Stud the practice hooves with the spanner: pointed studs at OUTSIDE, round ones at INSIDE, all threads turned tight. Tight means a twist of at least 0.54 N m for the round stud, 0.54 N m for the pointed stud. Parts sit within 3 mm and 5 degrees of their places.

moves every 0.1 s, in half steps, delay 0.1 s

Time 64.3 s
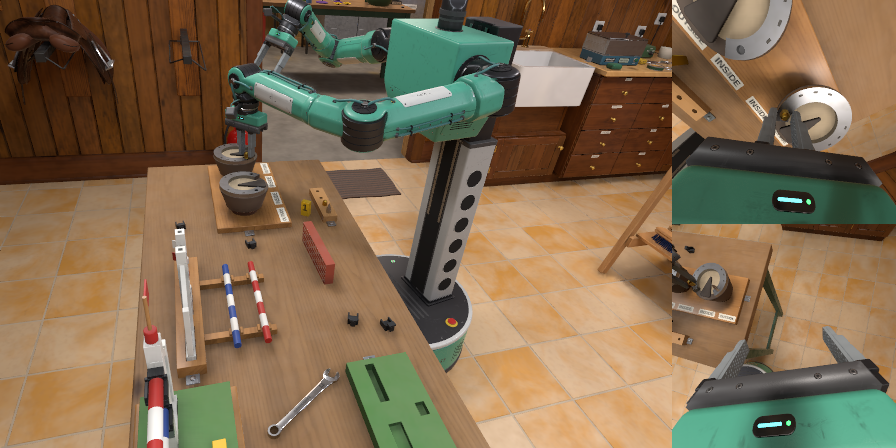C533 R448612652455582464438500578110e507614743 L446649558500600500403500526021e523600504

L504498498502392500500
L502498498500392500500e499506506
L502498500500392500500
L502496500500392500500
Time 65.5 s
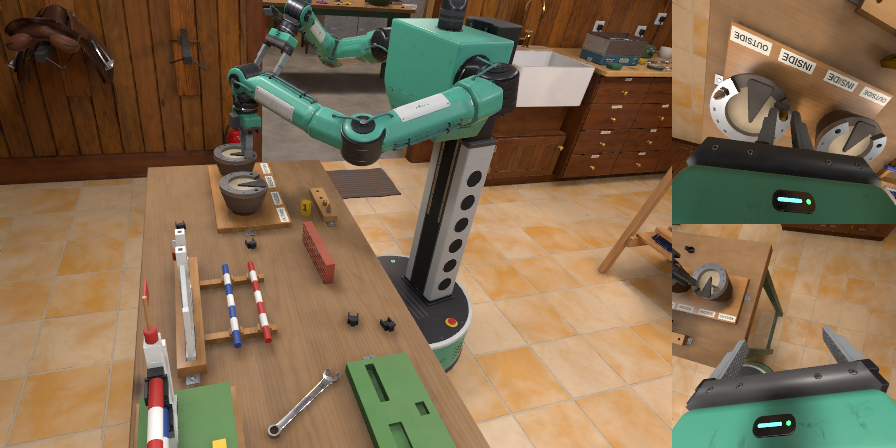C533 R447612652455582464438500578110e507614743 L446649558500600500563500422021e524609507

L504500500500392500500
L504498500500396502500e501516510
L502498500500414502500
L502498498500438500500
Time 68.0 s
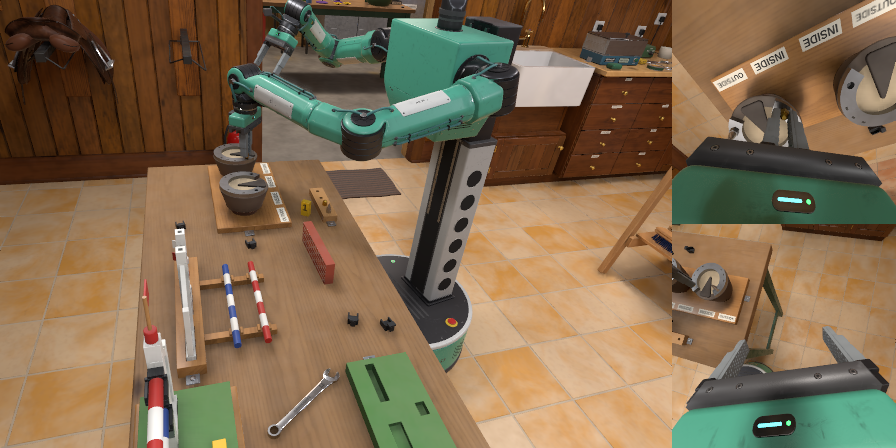C533 R447612652455582464438500578110e507614743 L446649558500600500450500413012e523604506

L506498499500610500500
L506498497500610498500e496482500
L506498497498610500500
L506498497498610500500
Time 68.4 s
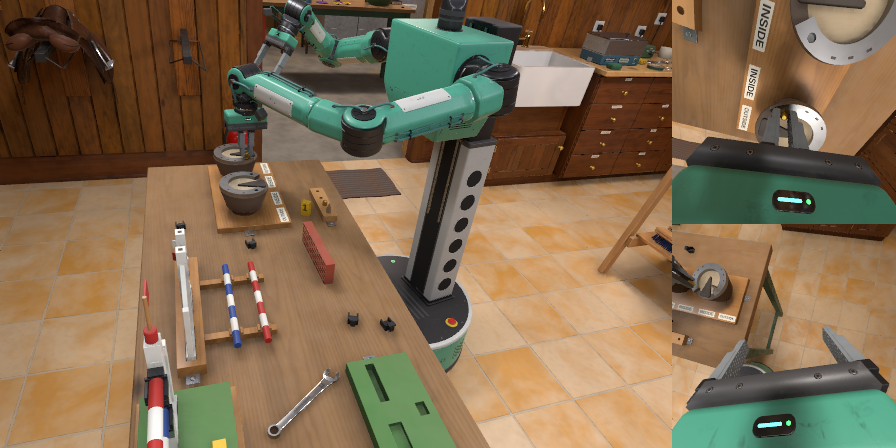C533 R447612652455582464438500578110e507614743 L446649558500600500402500479012e523601504

L504498496498610500500
L504498496498610500500
L504498496498610500500e496482502
L504498496498610500500
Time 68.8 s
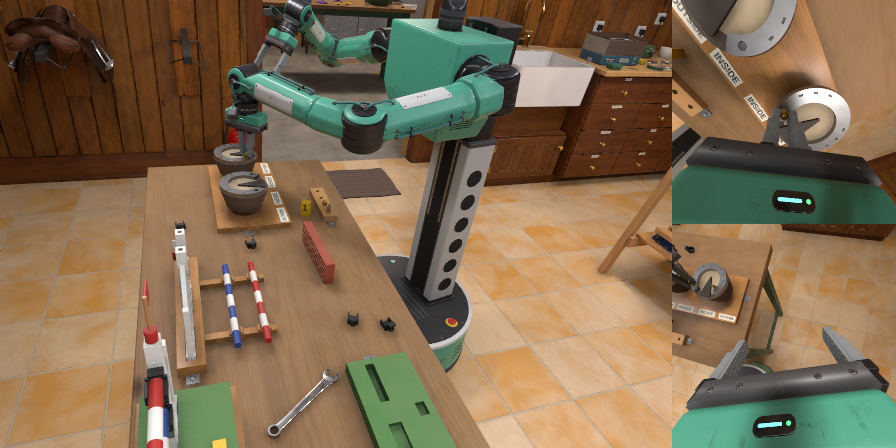C533 R448612652455582464438500578110e507614743 L446649558500600500419500559012e523598504

L504498496498610500500
L502498498498608500500
L502498498500608500500
L502498498500604500500
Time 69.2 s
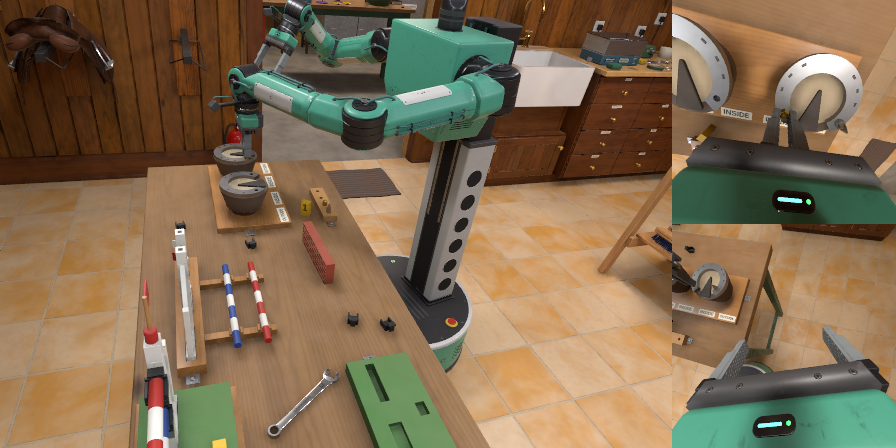C533 R448611652455582464438500578110e507614743 L447650558500600500489500599012e523597504

L502498498500586500500e496486504
L502498500500564500510
L502498500500534500509
L504498498500510500500
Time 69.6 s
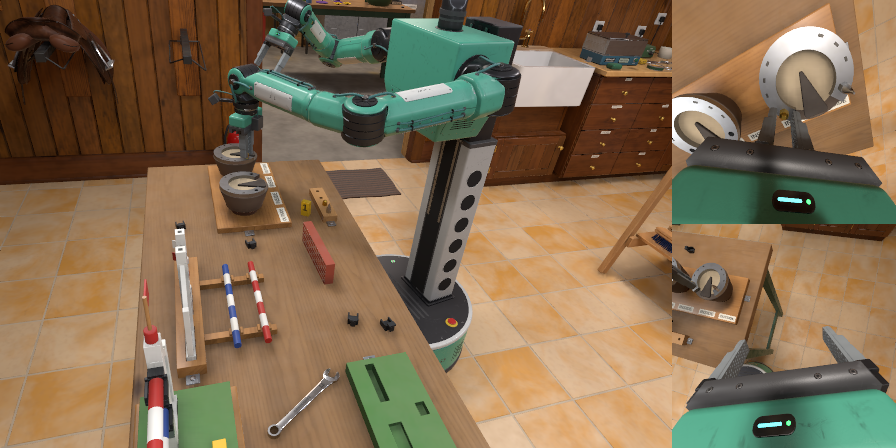C533 R447612652455582464438500578110e507614743 L446650558500600500538500593021e523595504

L504498498
hold
hold
L502498500500454500500
L502498500500408500500
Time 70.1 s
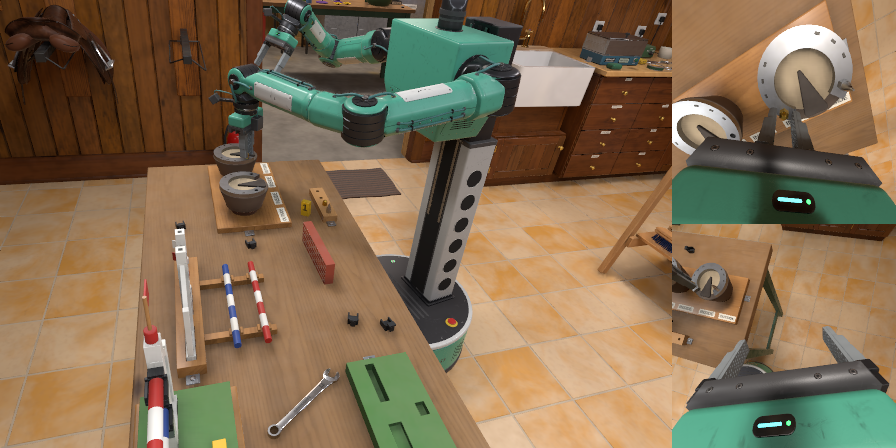C533 R448612652455582464438500578110e507614743 L446650558500600500534500594021e523596504

L504498498500392500500
L504498498500392500500e500506504
L502498498500392502500
L502498498500392502500
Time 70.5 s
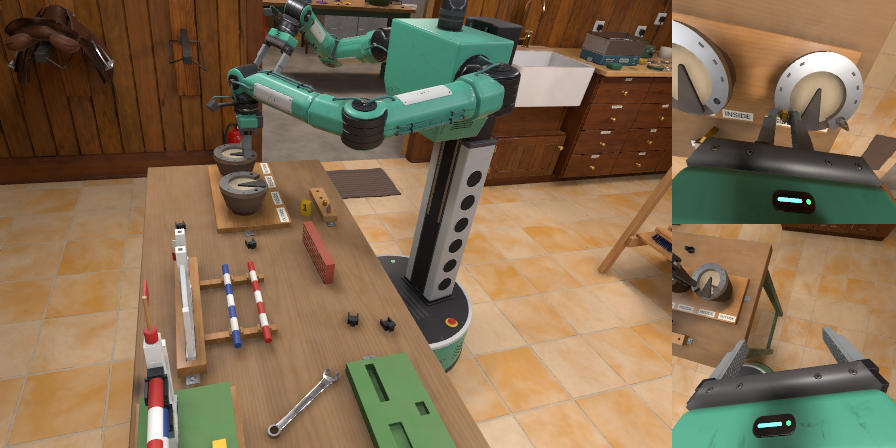C533 R447611652455582464438500578110e507614743 L446650558500600500454500589021e523597504

L504498500500390500500
L502498500500390500500e497506508
L502498498500392500500
L504496498500392500500
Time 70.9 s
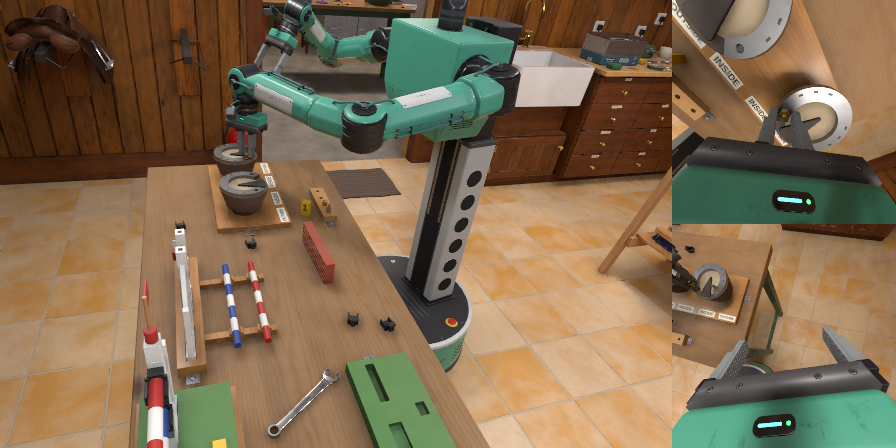C533 R447612652455582464438500578110e507614743 L446650558500600500403500525021e523600504

L504498500502392500500
L502498500502392500500e499510506
L502498498500392500500
L502498498500392500500
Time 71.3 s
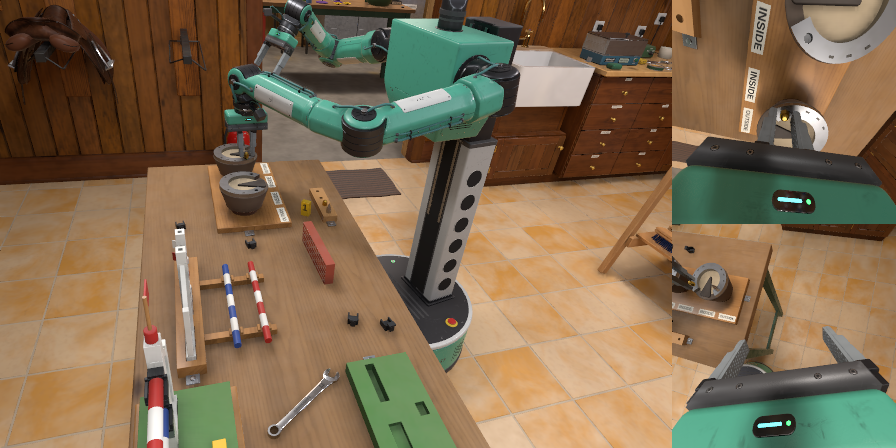C533 R448612652455582464438500578110e507614743 L446650558500600500411501454021e523602505

L504500500500392500500
L504498500500390500500e499510508
L504498498500392500500
L502498498500392502500
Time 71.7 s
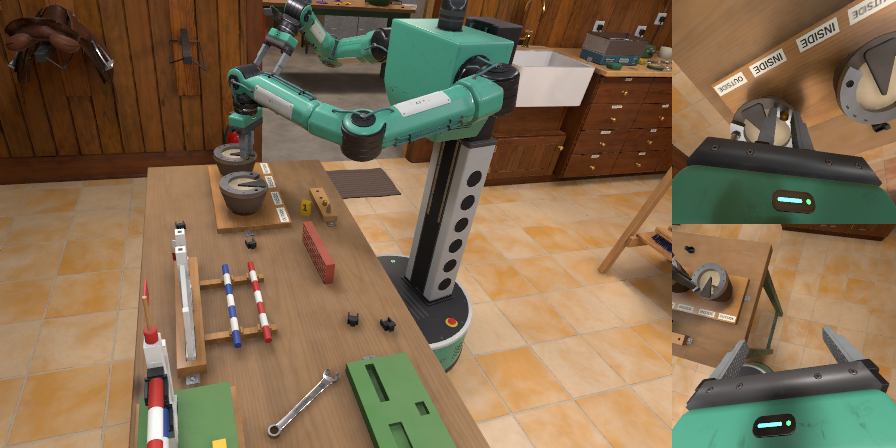C533 R447611652455582464438500578110e507614743 L446649558500600500485500401021e523605506

L502498500500392502500
L504498500500390500500e499512510
L504498498500392500500
L502498498502392500500
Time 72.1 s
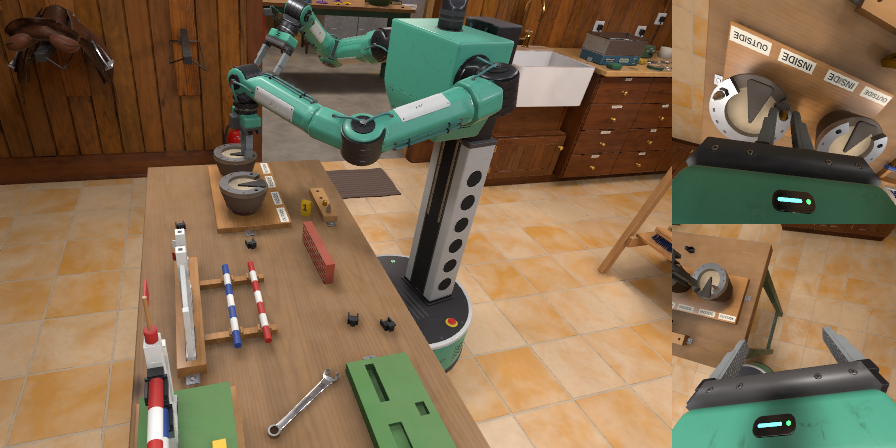C533 R447612652455582464438500578110e507614743 L446649558500600499563499422021e524609508

L502498498502392502500
L504498498500396500500e499514510
L504498500500414500500
L502498500500436500500
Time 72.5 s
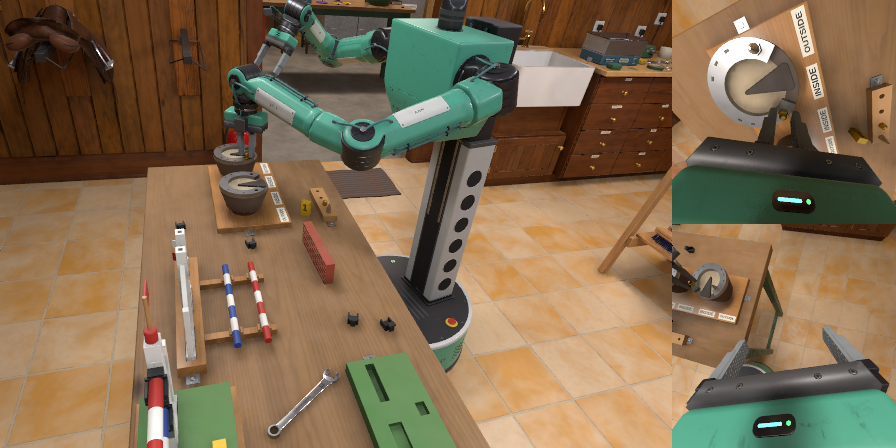C533 R448612652455582464438500578110e507614743 L446649558500600500600500491021e524613509

L502498498500464500500
L502498498
hold
L504498498500502502479
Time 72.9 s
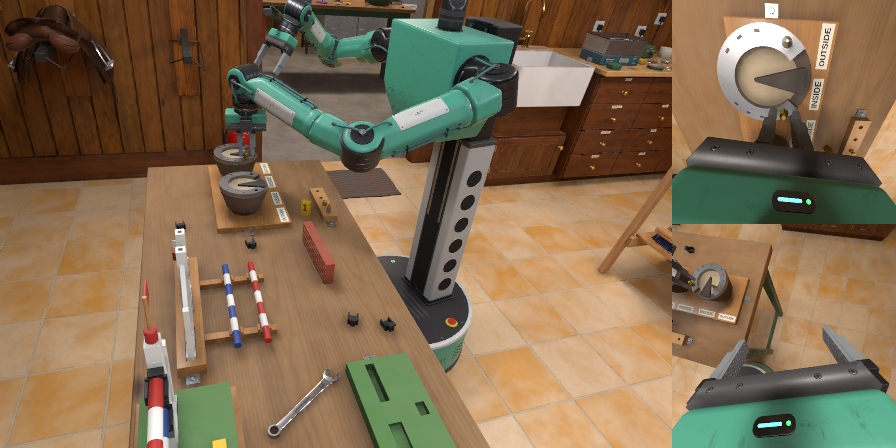C533 R447612652455582464438500578110e507614743 L446649558501600500599499514021e524614510

hold
L502498500500500500500
hold
hold
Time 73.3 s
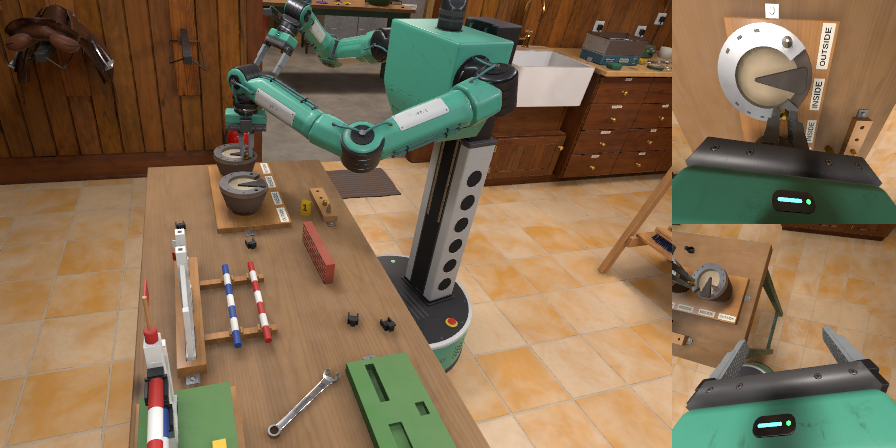C533 R447612652455582464438500578110e507614743 L446649558500600500599500513012e524614510

hold
L504498500500546500500
L504498500500594500500
L504498500500608500500e497476492
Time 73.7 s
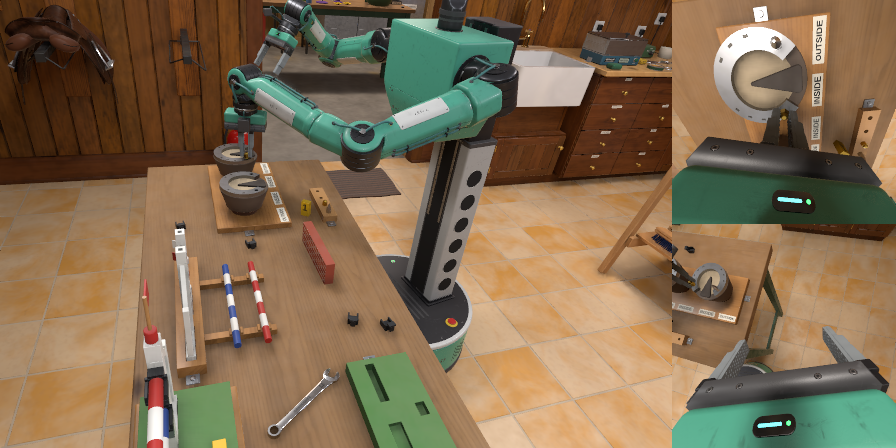C533 R447612652455582464438500578110e507614743 L446650558500600500598500479012e524613509

L506498501500608500500
L506498501498610500500
L506498501498610498500
L506498501500610498500
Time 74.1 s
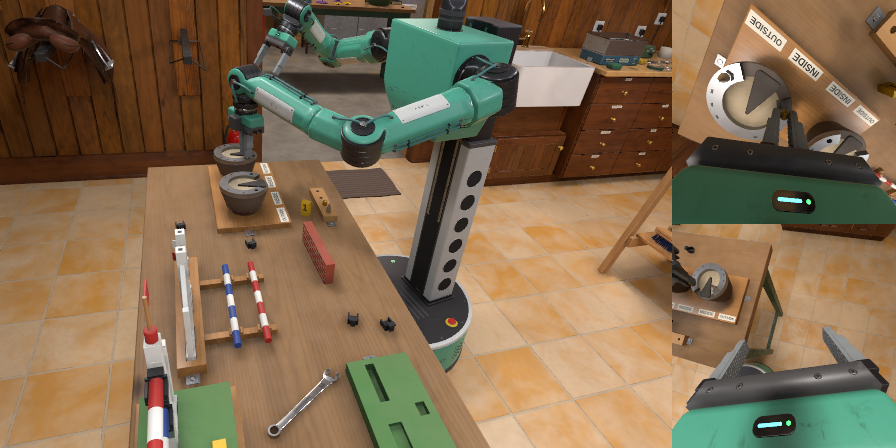C533 R447612652455582464438500578110e507614743 L446650558500600500550500413012e524608507

L506498499500610498500e496478496
L506498499498610498500
L506498499498608498500
L506498499500610500500
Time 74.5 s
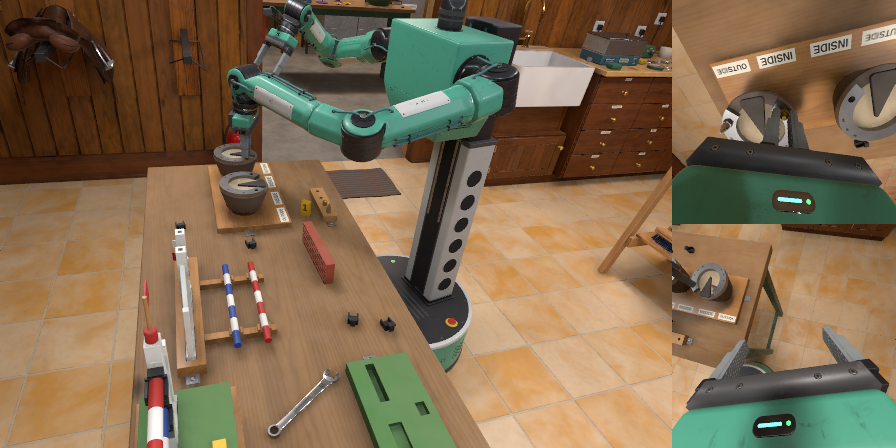C533 R447612652455582464438500578110e507614743 L446650558500600500469500405012e523605506

L506498499500610500500
L506498499498608500500e496482500
L506498499498608500500
L506498497498610500500
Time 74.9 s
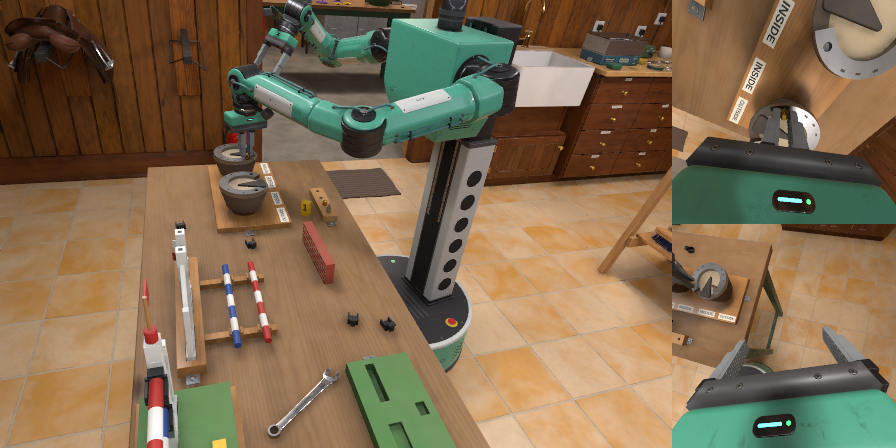C533 R447612652455582464438500578110e507614743 L446650558500600500409500459012e523602505

L506498497498610498500
L504498496498610498500e496482504
L504498496498608500500
L504498496500608500500
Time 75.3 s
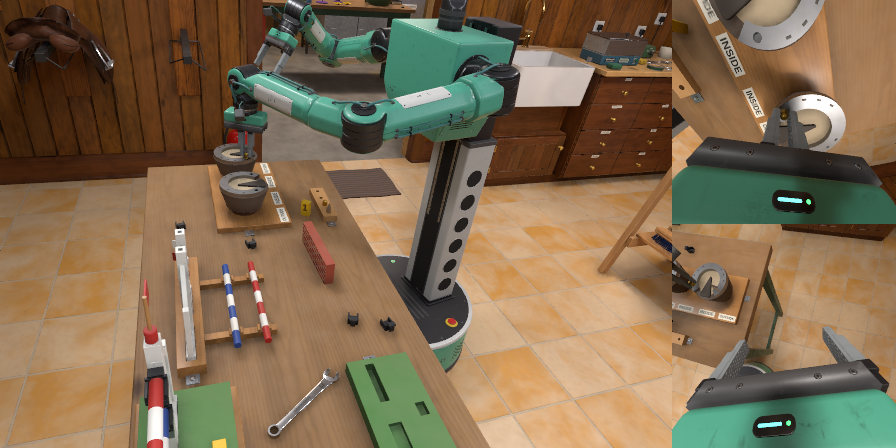C533 R448611652455582464438500578110e507614743 L446650558500600500408500540012e523599504

L504498496500610500500
L504498498498610500500
L504498498498608500500e496484504
L502498498500608500500
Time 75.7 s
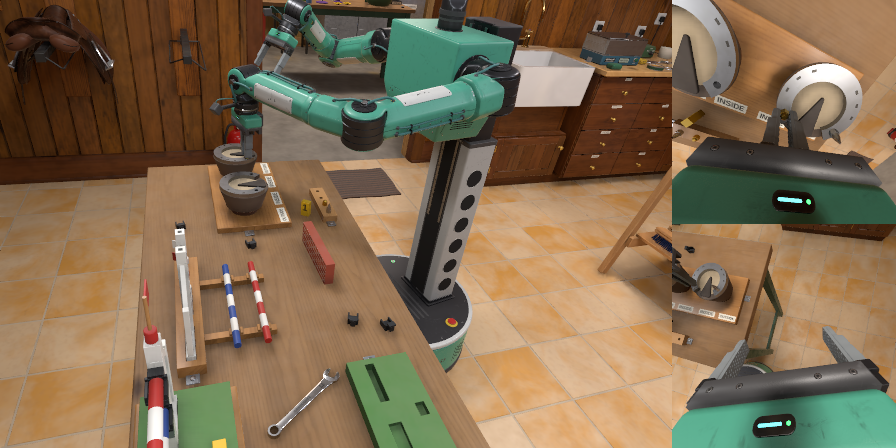C533 R447612652455582464438500578110e507614743 L446650558500600500469500595012e523597504

L502498498500606500500
L502498498500588500500
L502498498500564500510
L502498500500534500509
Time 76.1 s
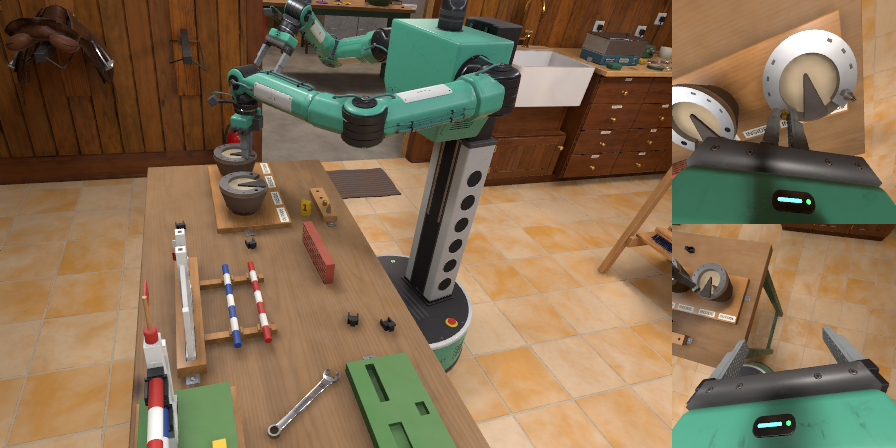C533 R448612652455582464438500578110e507614743 L446650558500600500534500594020e523596504

hold
L504498500500502500500
hold
hold
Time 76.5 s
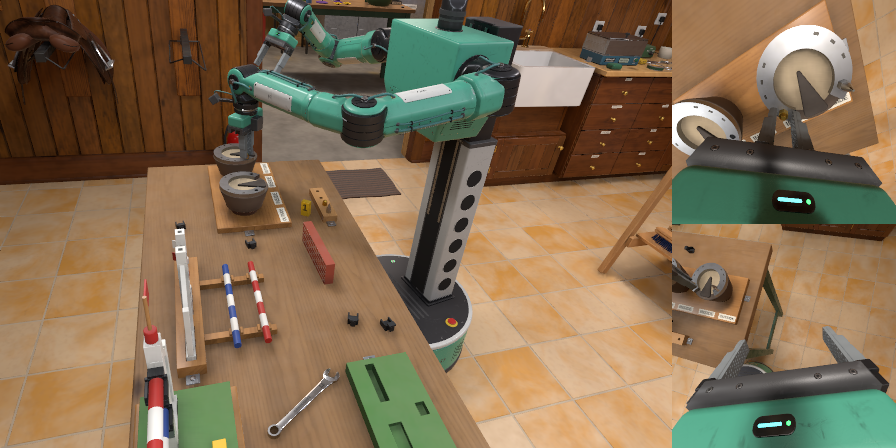C533 R447612652455582464438500578110e507614743 L446650558501600500539500592021e523596504

hold
L502498498500452502500
L502498498500406502500e500500502
L504498498502394500500
L504496498502392500500
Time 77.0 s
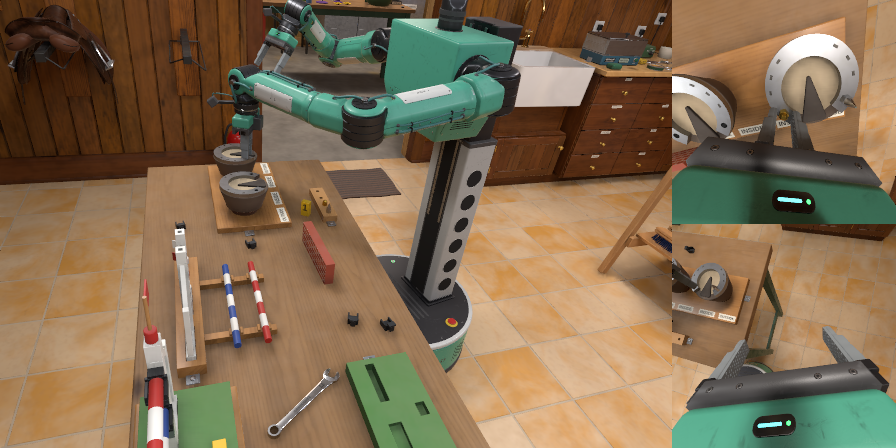C533 R447611652455582464438500578110e507614743 L446650558500600500494500600021e523596504

L504498498500392500500
L502498498500392500500
L502498500500392500500e497506508
L502498500500390500500
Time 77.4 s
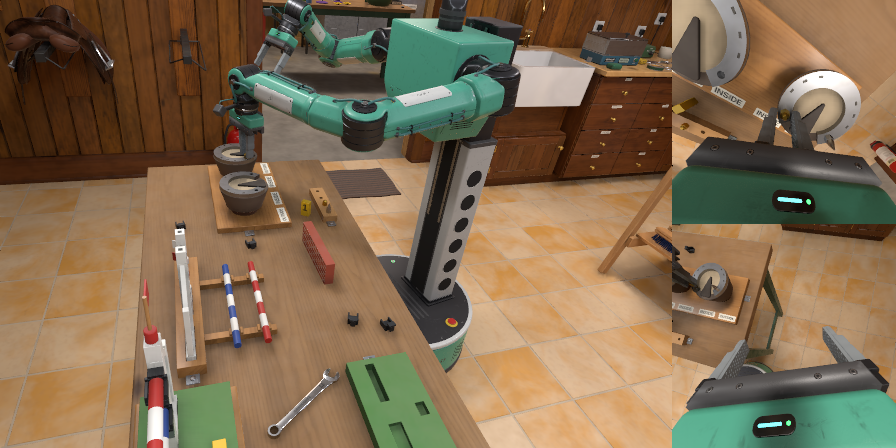C533 R447612652455582464438500578110e507614743 L447650558500600500422500563021e523599504

L502498500500390500500
L504500498500392500500e499512506
L504498498500392500500
L502496498500392500500
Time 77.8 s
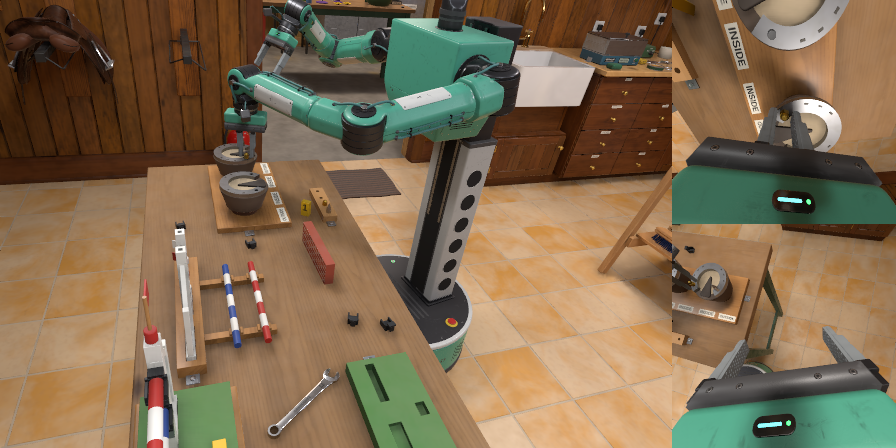C533 R447612652455582464438500578110e507614743 L447650558500600500401500484021e523601505

L502498500500392500500e499510508
L504498500500392502500
L504498498500390502500
L504498498502390500500e499512506
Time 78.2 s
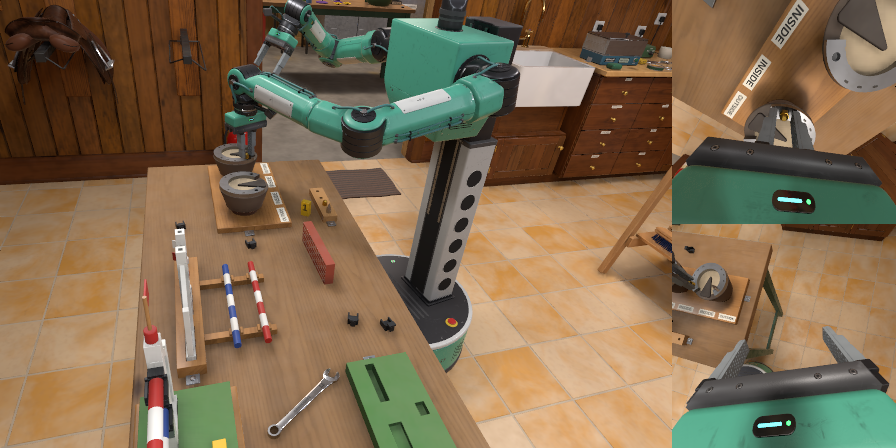C533 R447612652455582464438500578110e507614743 L447650558500600499445500416021e523604505

L502498500502392500500
L502498500500392500500
L502498500500392500500
L502498498500392500500e499512510
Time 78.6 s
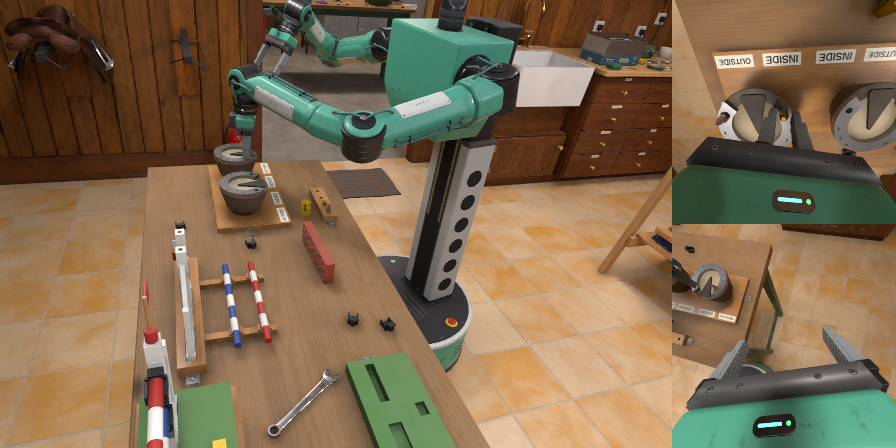C533 R447612652455582464438500578110e507614743 L446650558500600500526500403021e523608507

L504498498500392500500
L504498498500390502500
L504500498500390502500e501520510
L502500498500396500500
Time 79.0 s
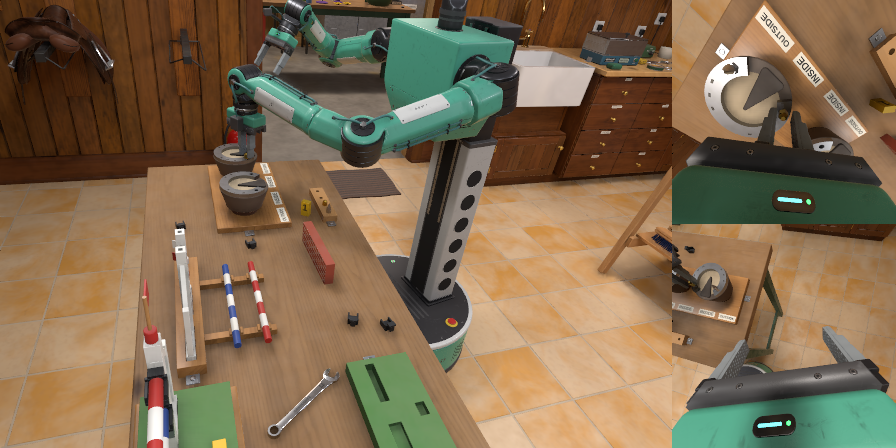C533 R448612652455582464438500578110e507614743 L447650558500600500589500455021e524611508

L502498498502414500500
L504498500502438500500e499508506
L504498500500466500500
hold
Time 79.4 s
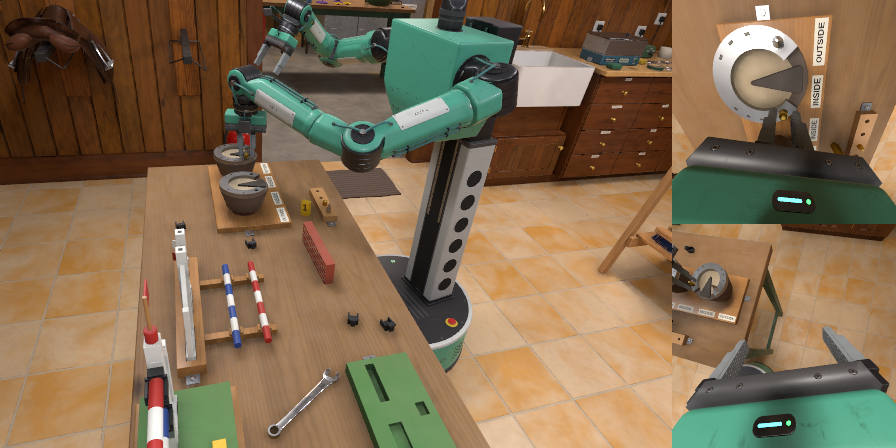C533 R447612652455582464438500578110e507614743 L447650558501600500599499511021e524614509

hold
L502498498500500502479
hold
hold
